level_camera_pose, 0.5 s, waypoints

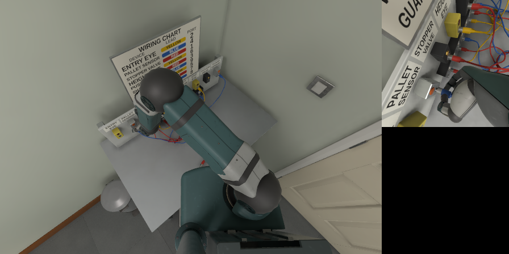R -300 799 406, -85 53 2, 47 73 49, 1, tips 16 35 105, 18 57 109, 6 44 63. Camera 942, 0 88 47, 100 0 0
R425700352415553502547573549001t500500500i500500500m500500500

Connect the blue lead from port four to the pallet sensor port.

R421699354415553502547573550000t504516491i505478485
